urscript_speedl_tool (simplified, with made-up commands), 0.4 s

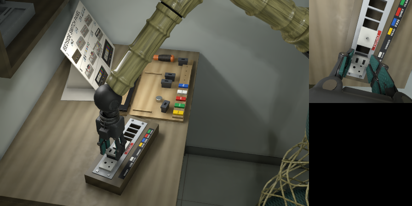R -143 995 906, -1 100 0, 92 1 -40, 46. Base. Camera 1868, 0 65 76, 100 0 0

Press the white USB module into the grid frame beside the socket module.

speedl(in_tool([-0.001, 0.000, 0.015, -0.01, 0.01, -0.01]), a=5)
rq_move(172)
set_base([0.000, 0.000, 0.000])
